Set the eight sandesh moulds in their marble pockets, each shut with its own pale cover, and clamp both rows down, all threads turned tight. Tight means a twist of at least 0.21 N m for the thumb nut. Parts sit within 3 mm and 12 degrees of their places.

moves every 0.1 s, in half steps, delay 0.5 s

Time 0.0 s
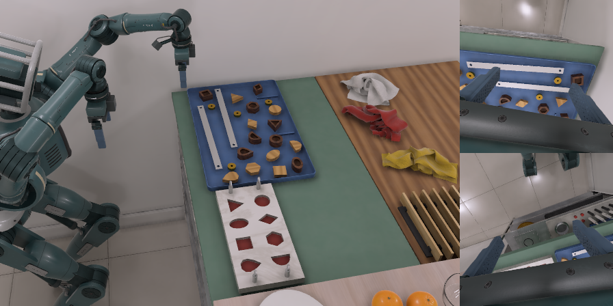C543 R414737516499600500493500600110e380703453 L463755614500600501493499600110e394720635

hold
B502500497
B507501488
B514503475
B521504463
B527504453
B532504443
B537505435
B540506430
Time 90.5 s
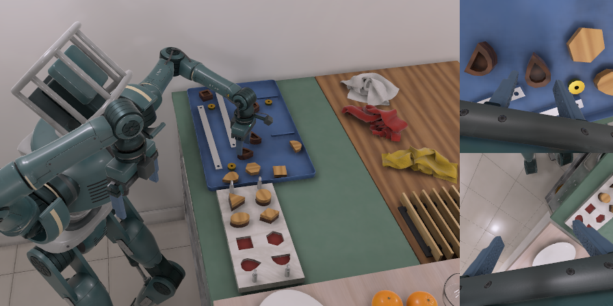C543 R455706427499600500546500589110e392672391 L516804575500600500458500409057e453739614

L500512500
hold
hold
hold
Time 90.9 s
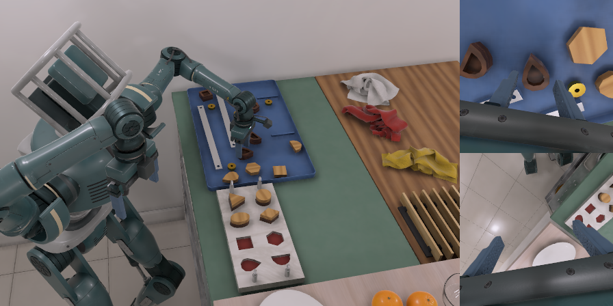C543 R455706427499600500546500589110e392672391 L515808574500600500458500409057e454738614

L500500500500500500476
hold
hold
hold
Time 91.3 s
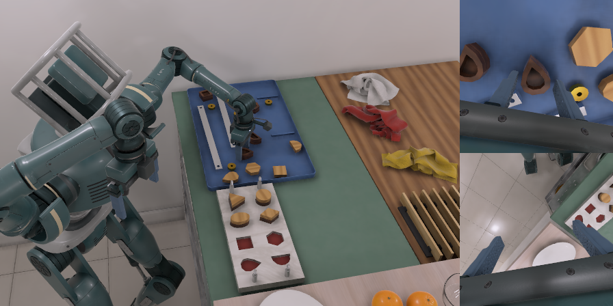C543 R455706427499600500546500589110e392672391 L515809574500600500458500409057e455738614

hold
hold
L500486498
L499462496
L500438484e503508497
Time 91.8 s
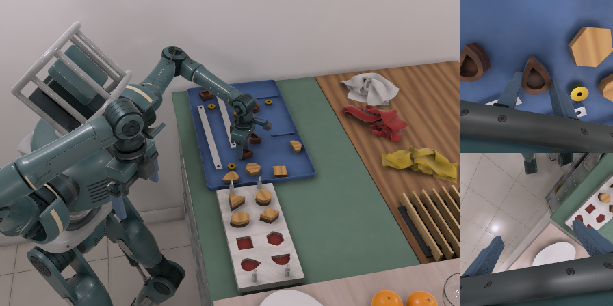C543 R455706427499600500546500589110e392672391 L515809574500600500458500409043e455738614

L501416461e521506493
L502416432500498502500
L500434405500496502500
L500458389500494500500
L501478378500494500500
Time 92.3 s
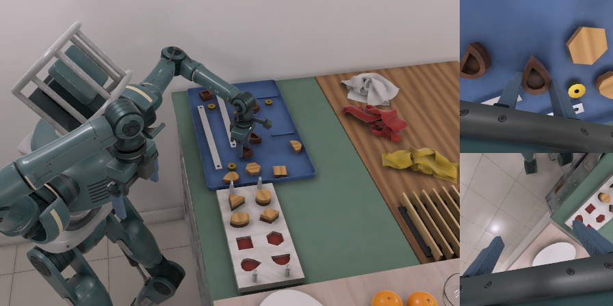C543 R455706427499600500546500589110e392672391 L515804573500600500458500409043e454739614

L501492378500494502500
L501496378500494500500
L501498376500494500500
L500500374498494500500e590468412
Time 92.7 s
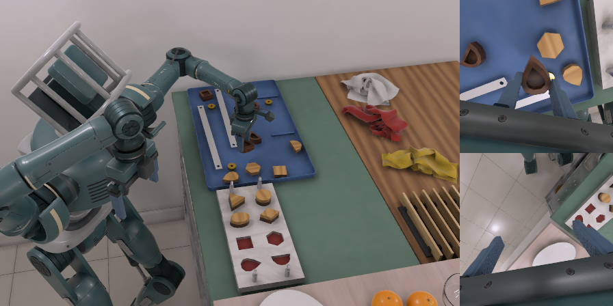C543 R455706427499600500546500589110e392672391 L516788557500600500460500408043e467736610

L503502376498494500500
L503500376498494499500
L501500376498494499500
L503498376500494498500
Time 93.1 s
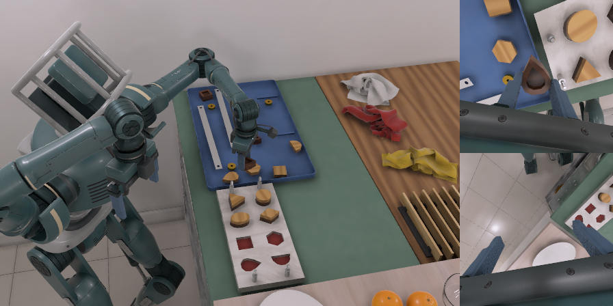C543 R455706427499600500546500589110e392672391 L516786530500600501464501407043e489730596

L503500378500494500500e543486380
L501502376498496500500e531488383
L501508378498496499500
L501518378498494499500
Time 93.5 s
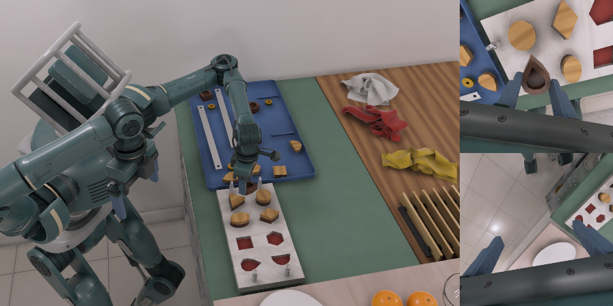C543 R455706427499600500546500589110e392672391 L516786503499600501468500405043e505725573

L504532390498494499500
L503550411500494500500
L504556441
L503550470
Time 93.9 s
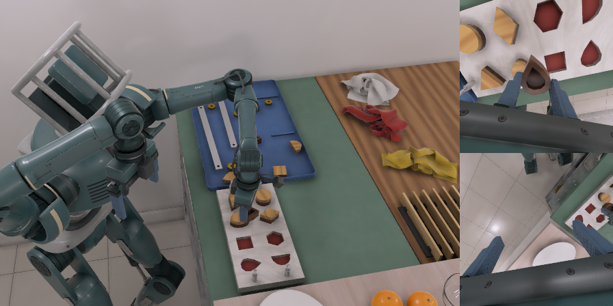C543 R455706427499600500546500589110e392672391 L517787473499600501472501404043e512723547

L504534491498500499500
L502516500
hold
hold
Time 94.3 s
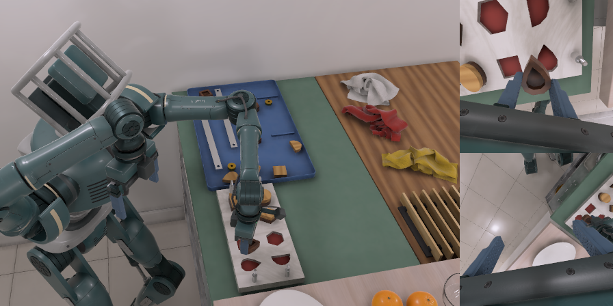C543 R455706426499600500546500589110e392672391 L517795455499600501476501403043e512728527

hold
L502502501
L507504502500498500500
L509506502
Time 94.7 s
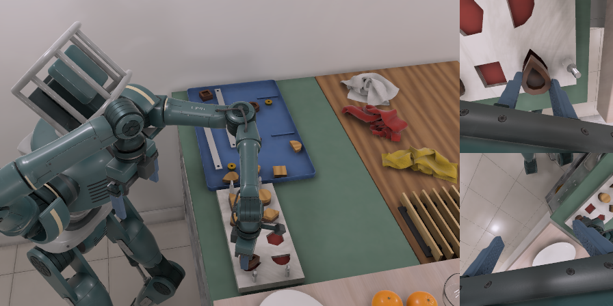C543 R455706427499600500546500589110e392672391 L517801453500600500476500403043e512731526

L504508501
L500508502
L500508500
L500508500
L500510500
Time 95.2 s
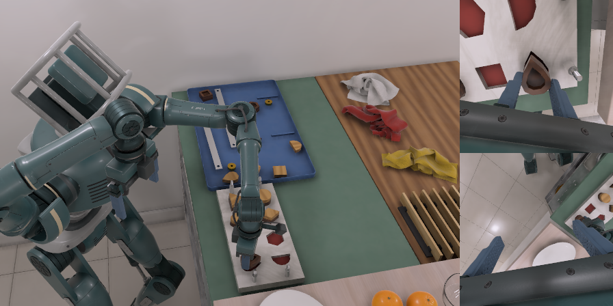C543 R455706427499600500546500589110e392672391 L518802453500600500477500403043e512731526

L500510500
L500508500
L500508500
L500508500
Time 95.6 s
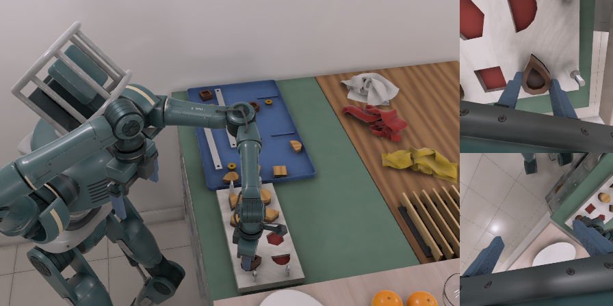C543 R455706427499600500546500589110e392672391 L518804453500600500477500403043e512732526

L500508500
hold
hold
hold
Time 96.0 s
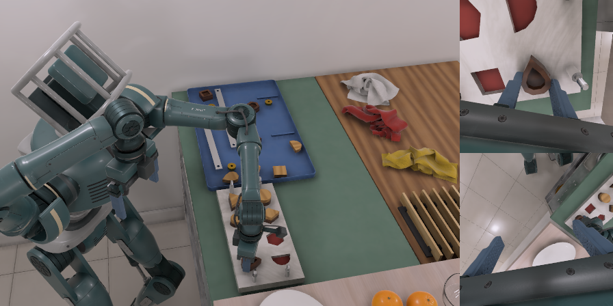C543 R455706427499600500546500589110e392672391 L518806453500600500477500403043e512733526

L500502500500500500518
hold
L500502500
hold
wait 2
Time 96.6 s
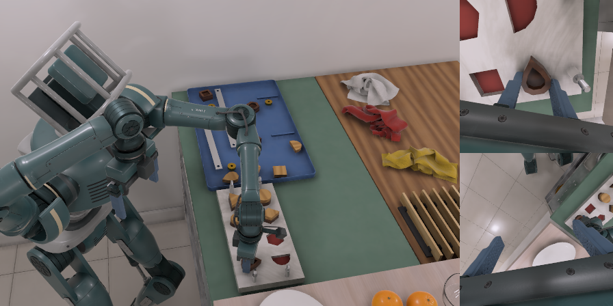C543 R455706427499600500546500589110e392672391 L518806453500600500477500403043e512734526

L501486504
L500464508
L501442531
L504434567
L506444599
